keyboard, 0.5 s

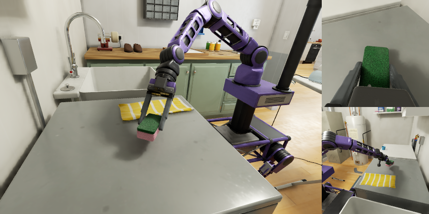R -15 253 409, -24 67 -70, -96 -4 29, 50. Camera 319, 2 44 90, 100 -5 0

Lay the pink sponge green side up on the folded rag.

> d6 r3 w115 l1 x6
